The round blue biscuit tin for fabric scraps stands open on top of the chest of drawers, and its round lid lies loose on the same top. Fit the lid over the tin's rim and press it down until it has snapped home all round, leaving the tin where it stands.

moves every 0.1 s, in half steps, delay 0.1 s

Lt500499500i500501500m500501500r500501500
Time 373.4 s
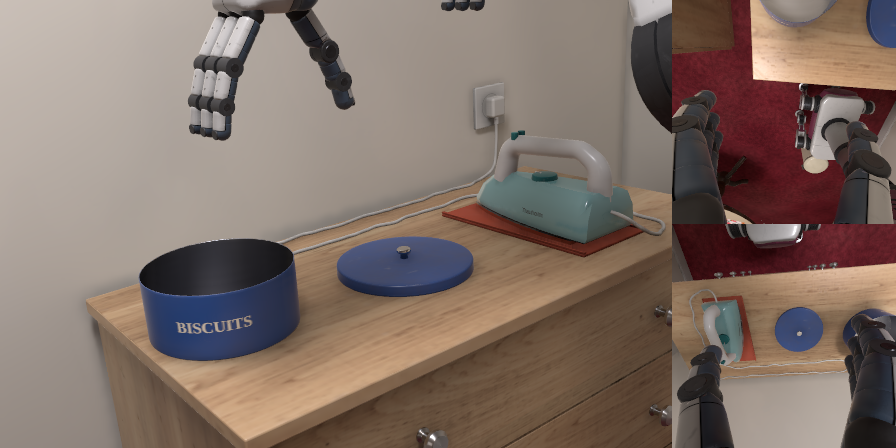C519 R550511487500600500418500442126t500425645i523574647m500574647r477574647e629445478 L483530431500600500581500558126t500576645i523426647m500426647r477426647e557444419

R511500507 L504504511500510500500t500491500i500509500m500509500r500509500
R526500518 L513512529500526500500t500488500i500512500m500512500r500512500
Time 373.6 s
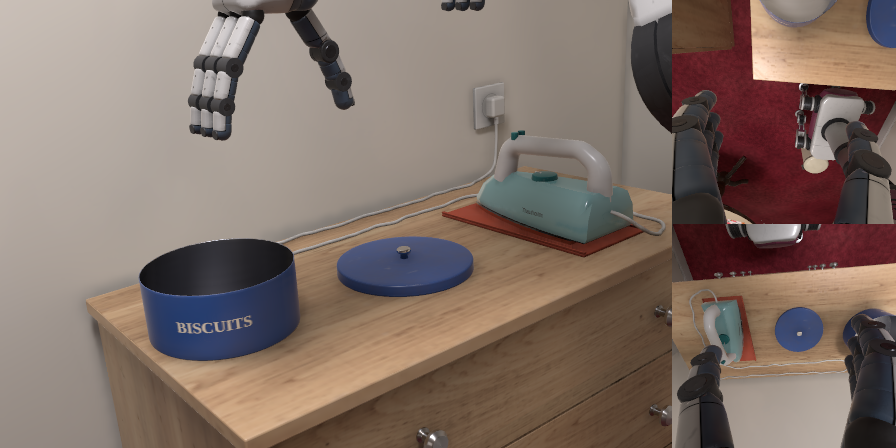C519 R550511487500600500418500442126t500425645i523574647m500574647r477574647e629445478 L483530431500600500582500557126t500575645i523427647m500427647r477427647e557444419

R545500531 L522520550500536500500t500489500i500511500m500511500r500511500
R560500542 L527528565500540500500t500492500i500511500m500511500r500511500
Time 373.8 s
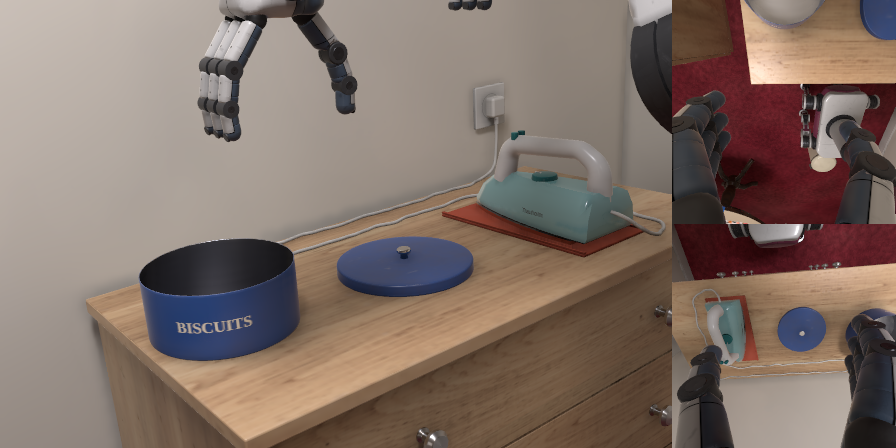C519 R553511489500600500418500442126t500425645i523574647m500574647r477574647e631445479 L485532435500600500588500548112t500566645i523436647m500436647r477436647e557444419

R565500547 L531534576500540500500t500493500i500511500m500511500r500511500e492502503
R560498544 L534538583500540500500t500494500i500511500m500511500r500511500e489504506
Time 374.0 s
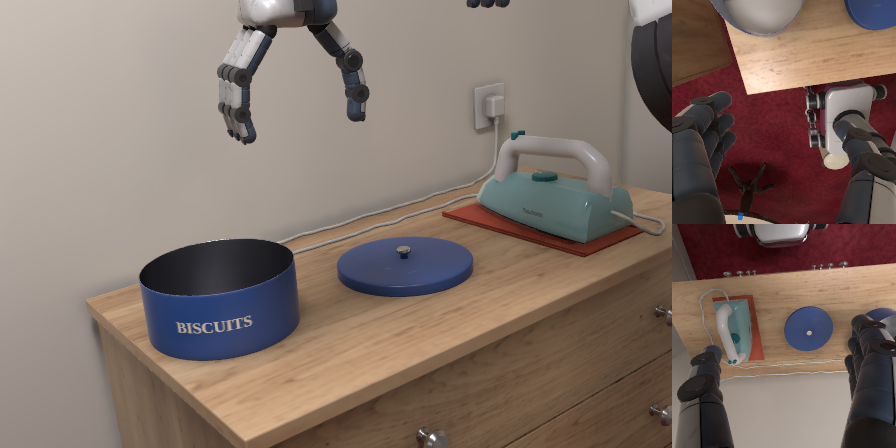C519 R560511494500600500418500442126t500425645i523574647m500574647r477574647e637443481 L488535442500600499594500535102t500562646i523442647m500442647r477442647e557444420

R549498536 L533538586502540499500t500494500i500511500m500511500r500511500e488508513
R537500527 L535540587502540499500t500493499i500511500m500511500r500511500e479510514
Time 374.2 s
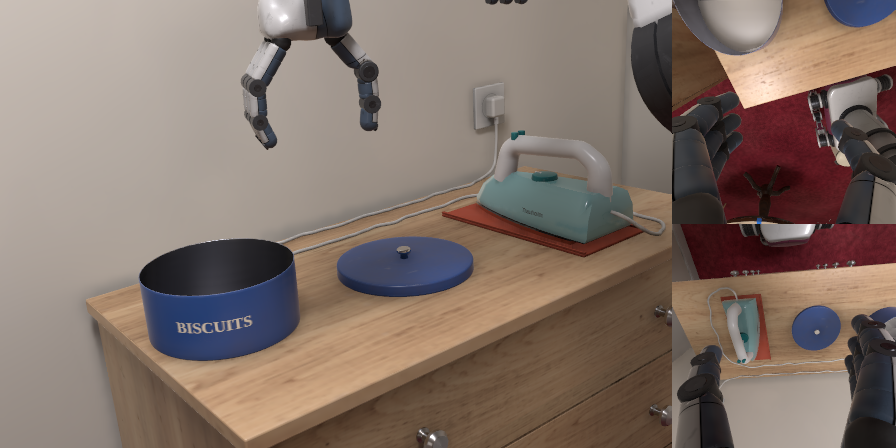C519 R566511498499600500418499442126t500425645i523574647m500574647r477574647e643443483 L492539451500600499598500521092t500558646i523449647m500449647r477449647e556445421

R523500517 L535540587502540499500t500492499i500511500m500511500r500511500e475512513
R511500507 L533542586502540499500t500491500i500511500m500511500r500511500e469514513
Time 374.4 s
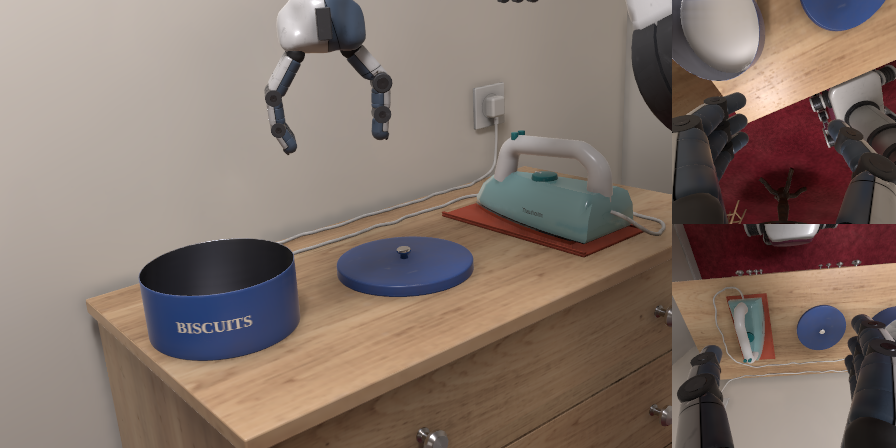C519 R570511501500600500418499442126t500425645i523574647m500574647r477574647e646443485 L495544460500600499600500506081t500555645i523456647m500456647r477456647e554446423

L532544584503540501500t500490500i500505500m500505500r500505500e471522525
L535544585502540499500t500490500i500505500m500505500r500505500e475526532
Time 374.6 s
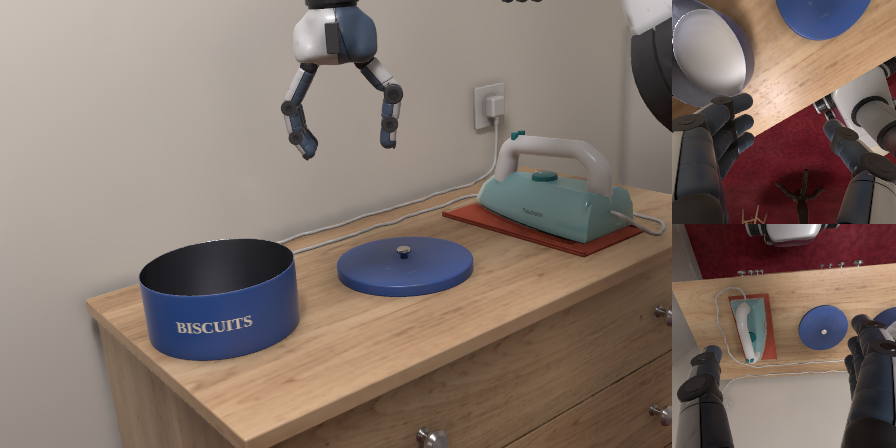C519 R570511501500600500418500442126t500425645i523574647m500574647r477574647e648443485 L499548469500600499600500491070t500550645i523462647m500462647r477462647e551448425

L535546585502540499500t500490500i500505500m500505500r500505500e469530532
L534548583502538499500t500490500e470536536
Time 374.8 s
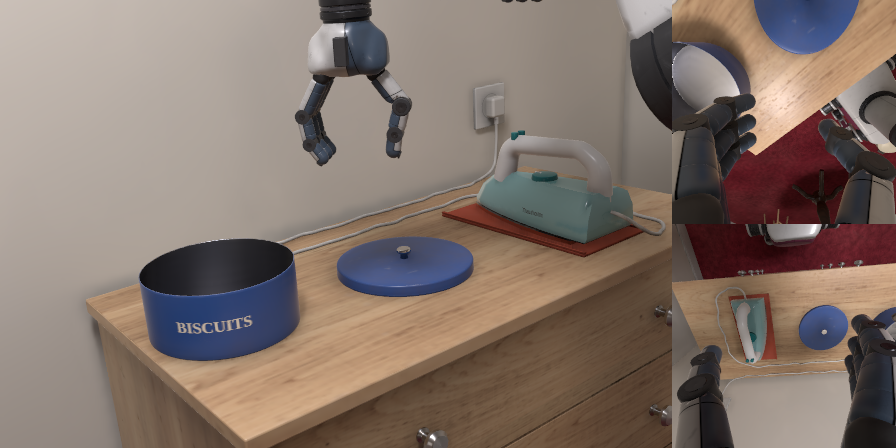C519 R570511501500600500418500442126t500425645i523574647m500574647r477574647e648442485 L502553478500600499597500477063t500544645i523464647m500464647r477464647e549451428

L531550582502538499500t500497499i500503499m500503499r500503499e481544543
L533552580500540500500t500486497i500509498m500509498r500509498e484548544
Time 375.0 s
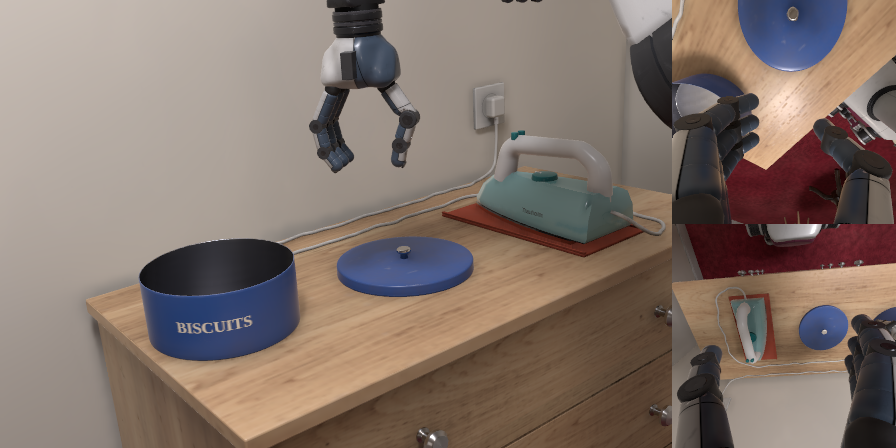C519 R570511501500600500418500442126t500425645i523574647m500574647r477574647e648442485 L506558487500600499593499463055t500539645i523467647m500467647r477467647e546455432

L533554580501540502500t500498500i500501500m500501500r500501500e474552541
L530556578503540501500t500489499i500504500m500504500r500504500
